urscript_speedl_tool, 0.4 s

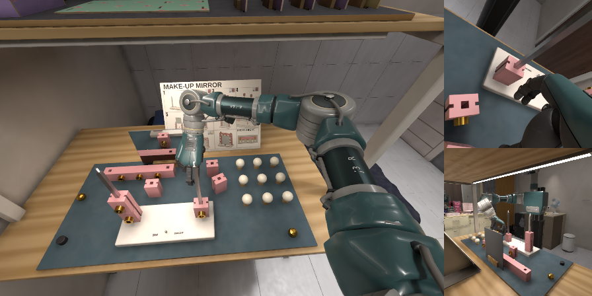R -81 474 372, -3 99 14, -16 13 -98, 70, tips 15 5 124, 24 89 126, 7 90 125, -10 40 66, -22 39 60. Base. Head -17 45. Camera 594, 0 71 71, 100 0 0

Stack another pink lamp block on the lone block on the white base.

speedl(in_tool([0.032, -0.074, 0.005, -0.09, 0.44, 1.40]), a=5)
rq_move(69)
set_thumb([0.000, 0.000, 0.000])
set_index([0.000, 0.000, 0.000])
set_middle([0.000, 0.000, 0.000])
set_ring([0.000, 0.000, 0.000])
set_little([0.000, 0.000, 0.000])
set_base([0.000, 0.000, 0.000])
set_head([0.00, 0.00])
